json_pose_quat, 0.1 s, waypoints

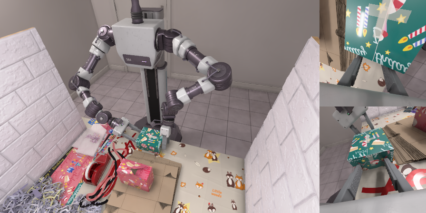R 438 112 35, 0 90 -43, 100 0 0, 60. L 442 283 24, 34 0 -94, -94 0 -34, 50. Camera 953 473 789, -70 -29 -66, -34 94 -5
{"right": {"position": [0.438, 0.112, 0.035], "rotation": [0.379, -0.598, -0.598, -0.377], "gripper": 0.060}, "left": {"position": [0.442, 0.283, 0.024], "rotation": [0.121, -0.695, 0.698, -0.122], "gripper": 0.050}}

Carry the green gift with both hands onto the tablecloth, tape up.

{"right": {"position": [0.437, 0.119, 0.034], "rotation": [0.376, -0.601, -0.595, -0.378]}, "left": {"position": [0.442, 0.276, 0.024]}}
